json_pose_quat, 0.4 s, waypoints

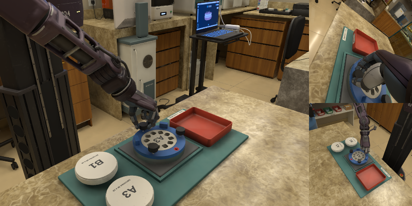R 446 -155 67, -2 -2 -100, 75 66 -3, 16, tips 14 25 104, 20 54 105, 5 54 106, -8 36 48, -18 35 43. Base. Camera 699 -678 427, -34 82 -45, 92 39 0
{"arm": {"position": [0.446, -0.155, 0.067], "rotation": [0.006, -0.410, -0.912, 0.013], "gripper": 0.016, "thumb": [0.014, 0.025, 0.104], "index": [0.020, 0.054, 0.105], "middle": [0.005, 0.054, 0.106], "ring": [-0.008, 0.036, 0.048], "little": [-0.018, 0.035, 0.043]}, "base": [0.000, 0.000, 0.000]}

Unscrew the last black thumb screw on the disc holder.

{"arm": {"position": [0.447, -0.156, 0.067], "rotation": [0.003, -0.373, -0.928, 0.004], "gripper": 0.002, "thumb": [0.012, 0.045, 0.097], "index": [0.019, 0.044, 0.102], "middle": [0.005, 0.043, 0.101], "ring": [-0.009, 0.037, 0.047]}}
